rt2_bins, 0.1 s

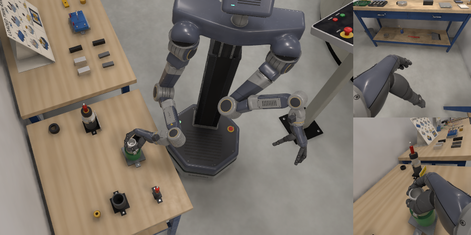R 452 -396 943, 52 -62 -59, -73 -68 6, 10, tips 15 33 123, 24 54 124, 7 62 124, -10 45 57, -22 42 51. L 426 286 1053, 40 -38 -84, -56 -82 10, 96, tips 15 12 123, 21 -106 124, 4 -106 125, -13 -107 122, -28 -104 102. Base. Camera 1043 -180 2366, -48 -1 -88, -13 99 6

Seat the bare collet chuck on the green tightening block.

0 128 128 128 128 128 132 255 128 128 128 128 128 128 128 128 128 128 128 128 128 128 128 128 128 128 128 128 128 0 128 128 128 128 128 128 128 128 128 128 128 128 128 128 128 128 128 128
